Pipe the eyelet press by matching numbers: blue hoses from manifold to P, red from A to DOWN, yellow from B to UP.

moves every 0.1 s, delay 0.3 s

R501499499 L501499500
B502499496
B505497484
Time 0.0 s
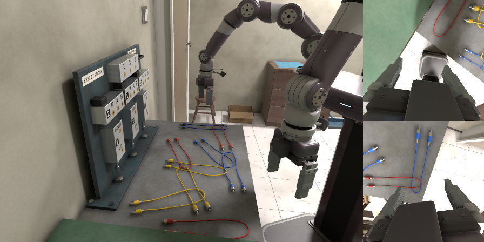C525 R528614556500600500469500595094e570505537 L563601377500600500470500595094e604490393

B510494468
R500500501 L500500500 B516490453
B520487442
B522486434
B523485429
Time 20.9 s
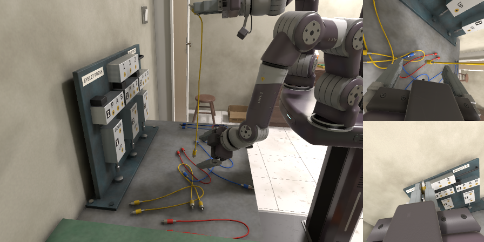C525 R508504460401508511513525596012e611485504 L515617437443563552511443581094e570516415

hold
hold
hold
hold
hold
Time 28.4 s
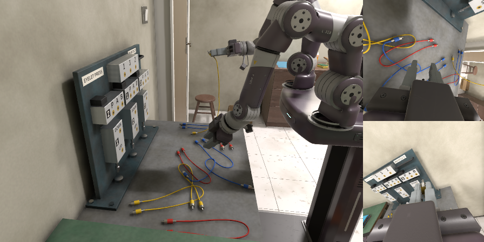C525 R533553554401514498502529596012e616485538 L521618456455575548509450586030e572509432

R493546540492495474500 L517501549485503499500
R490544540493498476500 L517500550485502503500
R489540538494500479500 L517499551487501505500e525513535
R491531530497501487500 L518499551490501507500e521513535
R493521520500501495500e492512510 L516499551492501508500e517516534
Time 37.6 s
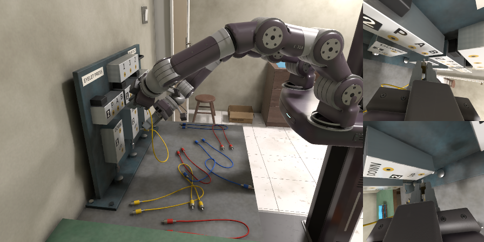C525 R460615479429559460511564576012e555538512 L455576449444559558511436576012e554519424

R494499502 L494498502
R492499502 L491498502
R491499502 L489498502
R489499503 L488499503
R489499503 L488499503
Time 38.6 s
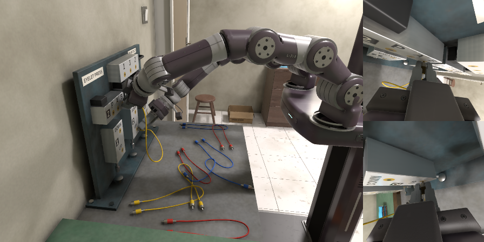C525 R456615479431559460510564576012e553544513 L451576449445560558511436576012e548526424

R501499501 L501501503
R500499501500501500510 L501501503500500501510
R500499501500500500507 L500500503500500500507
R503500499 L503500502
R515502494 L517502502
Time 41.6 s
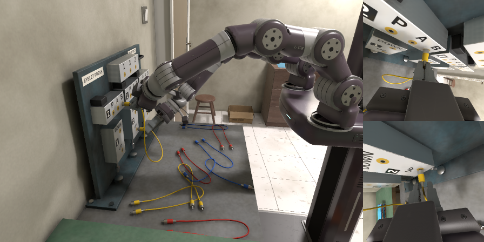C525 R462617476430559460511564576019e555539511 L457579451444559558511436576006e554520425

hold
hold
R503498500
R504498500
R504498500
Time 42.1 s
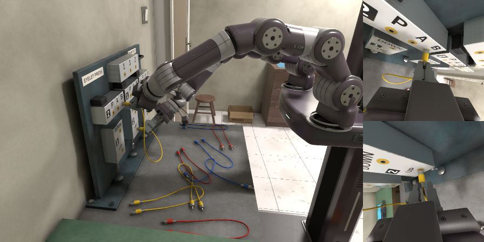C525 R462617476430559460511564576019e555538511 L457579451444559558511436576006e555520425

hold
hold
R502499501500501500481 L504497500500500500521
hold
hold
hold
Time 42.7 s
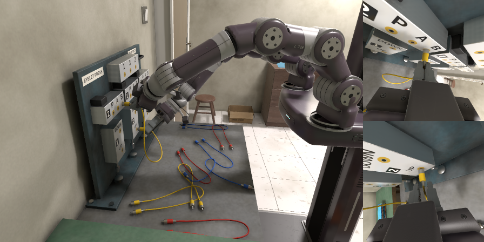C525 R463617476430559460511564576019e555538510 L457579451443559558511436576006e555520425

hold
R499499501 L501499501
R494499501
R489498502
R485497503
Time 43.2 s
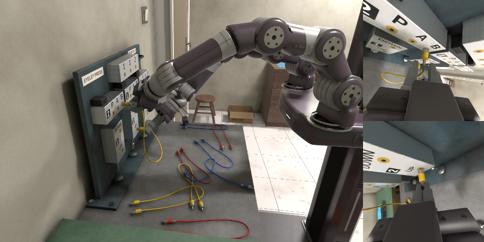C525 R463617476429559461511564576005e555538510 L458578451444559558510436576027e555519425

R484498504
R486501503
hold
R489498503
R495497502
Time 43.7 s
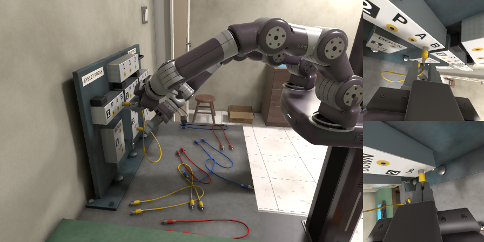C525 R461618476431560460511564576006e554541511 L459578451443559558511436576027e555520425

R503496501
R505496501
R505496501500500501500
hold
hold
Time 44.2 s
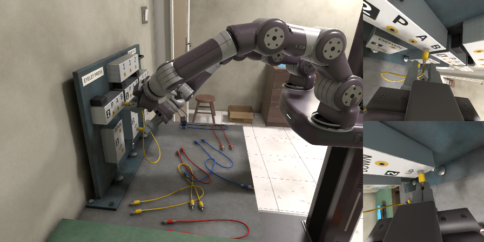C525 R461618476430559461512564576005e554540510 L458579451444559558510436576027e555520425

hold
hold
hold
L504498500
hold
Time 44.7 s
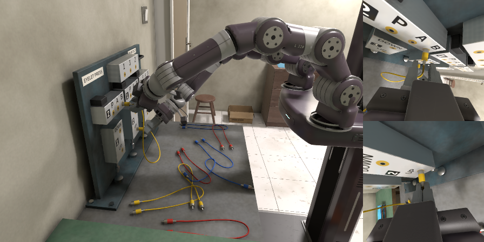C525 R461618476430559461511564576005e555539510 L458578451444559558510436576027e555519425

hold
L502498501
hold
hold
R505497501500500501521
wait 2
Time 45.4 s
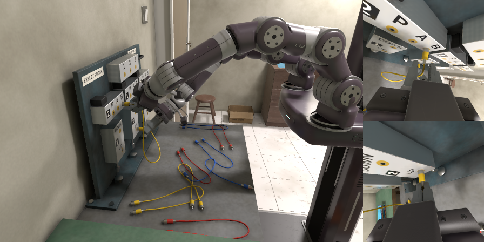C525 R461618476429559461511564576005e555539510 L458578451444559558510436576027e556519425

hold
R504498502 L504497498
R513492505 L513491493
R527487506500499500500 L525486488
R542485505499499499500 L537485485
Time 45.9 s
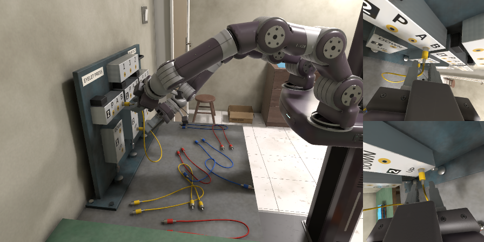C525 R462617476429559461511564576026e555538510 L459578451444559558510436576027e556519425

R551487505499498498500 L544489485500501500500
R554492506499497497500 L546498486500502499500
R551499513499497498500 L537512486
R544505525e506490507 L521530485e504511491
R537509536499501500500e505492521 L508542485e497512494
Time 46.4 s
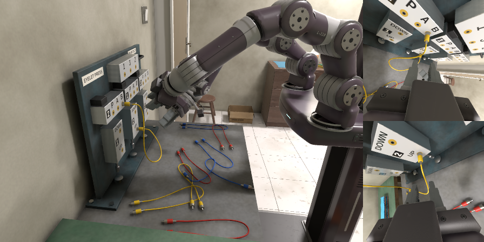C525 R481611479431559459510565576026e561524512 L475573443443558558511436576027e567509422

R533510542500502501500e502498514 L500546485500499500500e486528488
R529508539501502502500 L499542486
R523506530501501501500 L500531489
R516504519 L500519493
R508502509 L500508497
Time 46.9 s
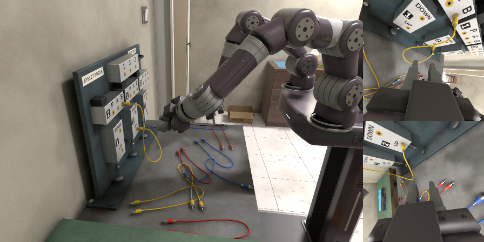C525 R501615495430559459511565575026e566516520 L482592435444559558511435576027e568514417

hold
hold
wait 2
R500499501
R499500501 L500499501
hold
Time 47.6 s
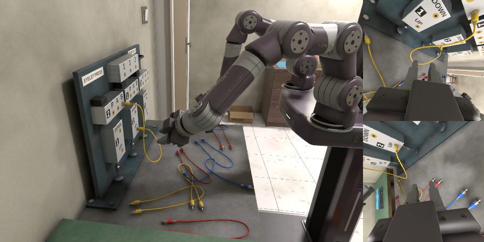C525 R507616502430559460511564576026e567516526 L481599432444559558511436576027e565521415

hold
hold
hold
B500506500
B500518500
B500533500
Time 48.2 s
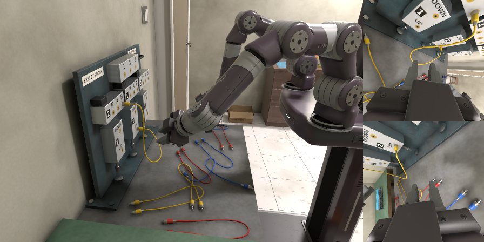C525 R506617502430559460511564576026e566516526 L481599432444559558511436576027e565521415

B499546500
B499556500
B499560501
L501499500 B499559501
B499553500
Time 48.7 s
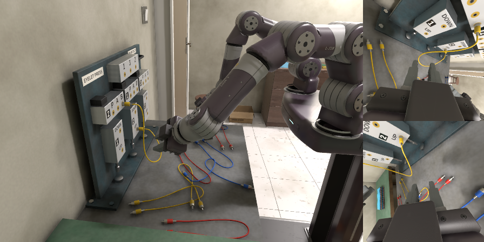C525 R504617487430559460511564576026e565516514 L479599417444559558510436576027e563521402

B500544500
B500531500
B500517500
hold
hold
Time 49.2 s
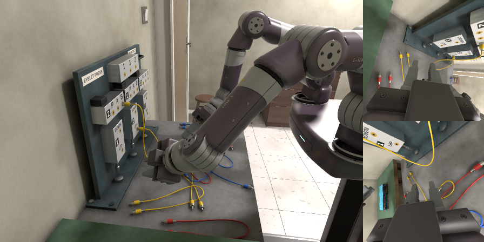C525 R500616458430559460511564576026e561516485 L475599388444559558510435576027e559521374

hold
hold
hold
hold
hold
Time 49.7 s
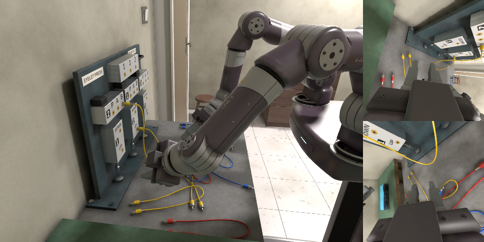C525 R500617457430559460511564576026e560516481 L475599387444559558511436576027e559521369

hold
R501503487501497497500 L499499491500500500503
R500507470504493493500 L497499481
R500512454508489489500 L496499477
R501514446513486486500 L496499480
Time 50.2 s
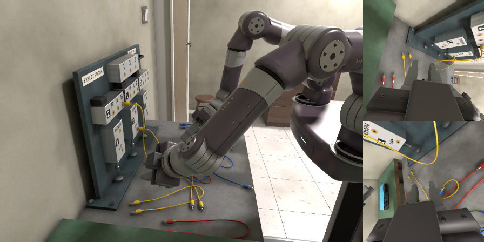C525 R500617456430559460511564576026e560516480 L475599386444559558511436576027e559521369

R501515444519486487500 L498499488
R499515447523488490500
R497512454523493497500 L501498501
R496509461521496503500
R498508462519498507500
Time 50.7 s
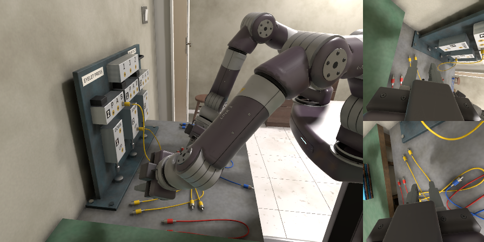C525 R500623432451579462506547588026e560517464 L473599377444559558510435576030e557523364

R496507462516501511500
R494507456513502515500
R494509451511503516500
R495508457507502511500
R497506470502501505500
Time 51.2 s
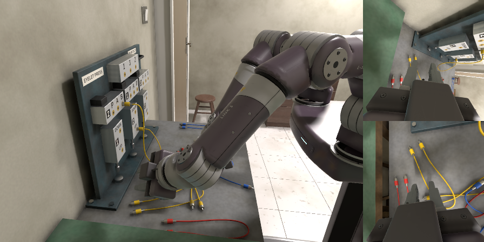C525 R497629407446584492499509600026e566529442 L473599377444559558510436576030e557523364

R499503485
hold
hold
hold
hold
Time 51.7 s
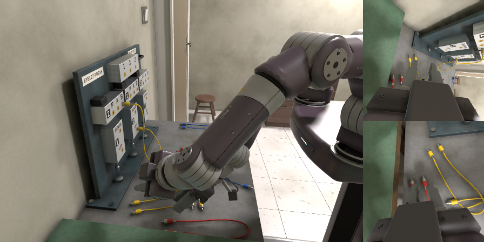C525 R495633390436577500501500600026e571545428 L473599377444559558510436576030e557523364

hold
R493515502500498500500
R485530502500497500500
R485533501
R490527501
R495519501
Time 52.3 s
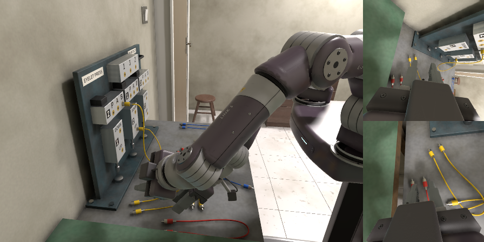C525 R494633390436577500500501600026e570547428 L473599377444559558510435576030e557523364

R499512501
R501505500
hold
hold
R502504501500499500473
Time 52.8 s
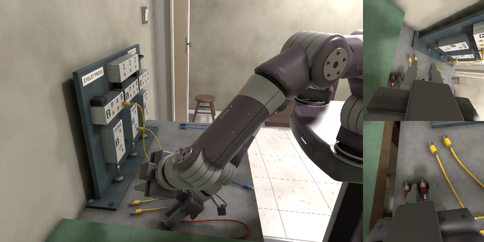C525 R488648390436577499498500600027e567562428 L473599377444559558510436576030e557523364

hold
hold
hold
R501502500 L501500501500500501500
R501490500 L505505503501499506500
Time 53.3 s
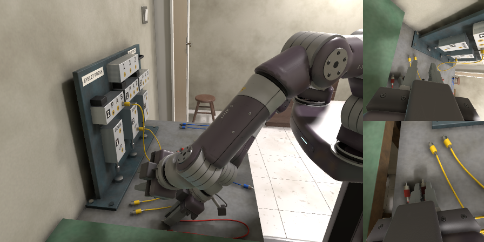C525 R488648390435576499497500600012e567562428 L473599377444559558510436576030e557523364

R500476503498500498500 L509511505501497511500
R497466515491501494500 L512515506499493516500
R494467530484502490500 L513517505496489518500
R489474542476503491500 L514520504490485515500
R485482546471505494500 L514522502484483510500
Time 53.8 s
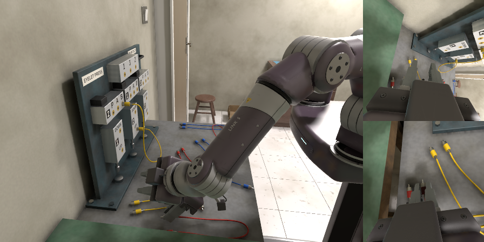C525 R488642390437578496497502600012e567557429 L475603378436552557515436575030e559525364

R486487542472507499500 L515523500479482501500
R487489537477508504500e500500524 L516524499477483494500e513497528
R486488540480510509500 L517523499478486489500e504493525
R482487547482511511500 L516521500480490486500e499493521
R484490542488508508500 L513517501484493485500e498495517
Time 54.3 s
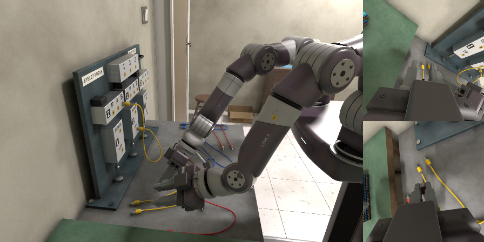C525 R481631411443575466507545589012e559539449 L482615379416550522501460592030e569529374

R489493531495504504500 L512514502488495486500
R495496516 L512514502490497488500
L513514503491498489500
R501499500 L514516504494499492500
L514517504
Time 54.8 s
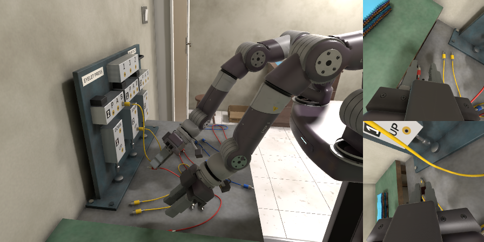C525 R473627430429558460510564576012e558540464 L490625379430571493481491598030e569527384

L509511503
hold
hold
hold
L501499500
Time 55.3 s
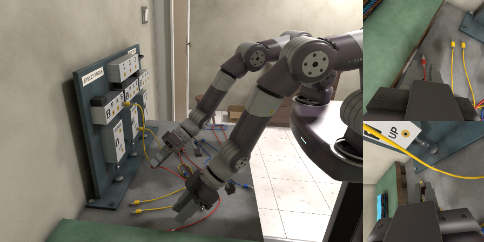C525 R473627430429559460511564576012e557540465 L495633381437576487480500598030e566528388

L500500500500498500500
L495506502500492500500
L491513503500486500500
L489517502500484500500
L490519500499486500500
L492521498499492500500
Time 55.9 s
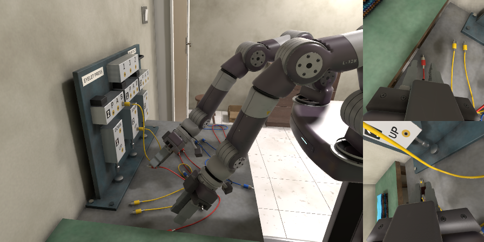C525 R473627430429559460511564576012e557540465 L493635381438576482472500596030e564529389

L494522497
L497518498
L499512500
L501505500
hold
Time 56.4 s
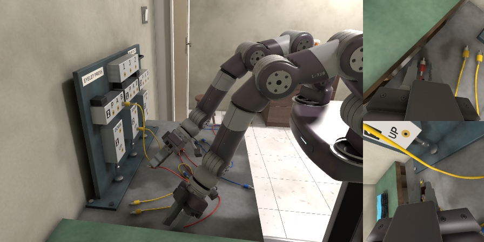C525 R473627430429559460511564576012e558540464 L489645381442577472457501590030e553539394

hold
hold
L501503500500500499471
hold
hold
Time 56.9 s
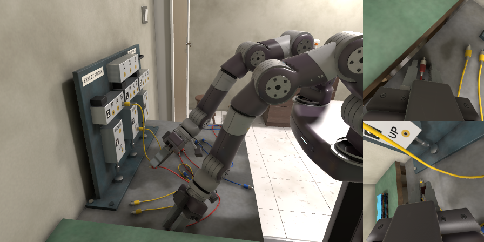C525 R473627430429559460511564576012e557540464 L488648381441576472457500590029e552542394

hold
R503499499 L502500498
R515498499 L502489498
R527495501 L501473501501500500500
R532485516 L500457511503501500500
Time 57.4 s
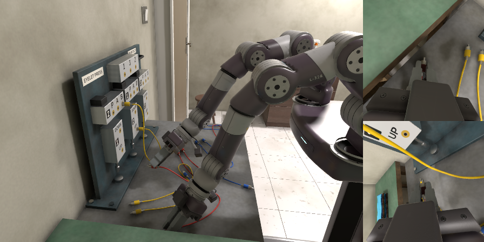C525 R473627431429559460511564576012e557540465 L488648381442576472457500590013e552542394

R531475532 L501450522506502499500
R523469543 L500449532508503499500
R515468547 L499451537511504499500
R510468548 L498453540513506499500
R508467549 L498453541514507499500
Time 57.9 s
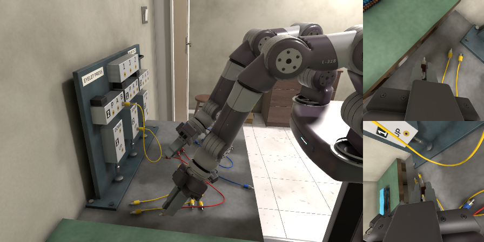C525 R486619439429558460510564576012e564530468 L488630387442578478459495591013e556528394

R506466550500500499500 L498453542515509500500
R500467549 L498452543516510502500
R484475541 L497452544516512503500
R467483532 L496452544516513503500
R453491521 L492453544516513504500
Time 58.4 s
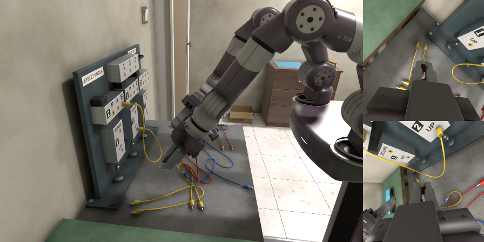C525 R491604462429558460510564576012e571514484 L487608406441581501468476592013e565508396

R447496513 L487454542515514505500e506497499
R455499508 L476462536514514506500e491506499
R469499505 L464472529513513506500e475516500
R484499503 L454484520511511506500e464526499
Re497505501 L451492513509509505500e459530500
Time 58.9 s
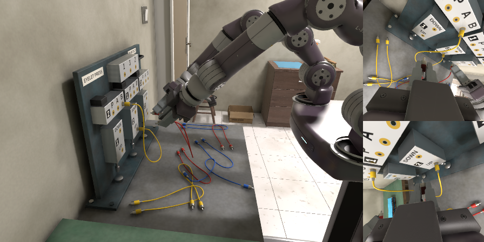C525 R470596477430559460511564576012e563516492 L482581431441570539494448585013e573502395

L460497507505505504500
L473498504502502503500
L487497501
L497498500
hold
